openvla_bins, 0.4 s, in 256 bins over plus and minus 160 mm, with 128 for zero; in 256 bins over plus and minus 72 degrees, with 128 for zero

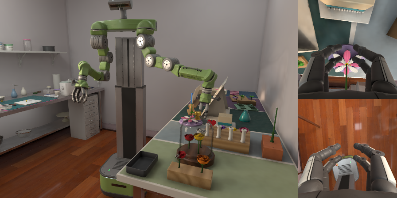R -495 14 1398, -10 98 -15, -90 -2 43, 31, tips 18 -24 146, 18 23 147, -18 23 147, -18 -23 147. L 346 105 1262, -9 97 24, -31 20 -93, 27, tips 18 22 146, 18 -21 146, -18 -21 147, -18 22 146. Base. Camera 437, 1 -98 -22

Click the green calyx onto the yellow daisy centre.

128 128 128 128 128 128 64 128 128 128 128 128 128 128 128 128 128 128 128 129 61 112 128 129 128 55 128 128 128 128 128 128 128 128 128 128 128 128 128 128 128
